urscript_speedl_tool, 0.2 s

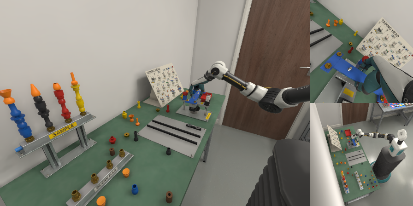R 272 377 860, 0 100 -1, -84 0 54, 32, tips 15 22 124, 24 69 126, 6 69 125, -10 43 56, -22 42 51. Base. Camera 510, -1 44 90, 100 1 0

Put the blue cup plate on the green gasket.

speedl(in_tool([0.000, 0.003, 0.006, 0.00, 0.00, 0.00]), a=5)
rq_move(210)
set_thumb([0.000, 0.000, 0.000])
set_index([0.000, 0.000, 0.000])
set_middle([0.000, 0.000, 0.000])
set_ring([0.000, 0.000, 0.000])
set_little([0.000, 0.000, 0.000])
set_base([0.000, 0.000, 0.00])
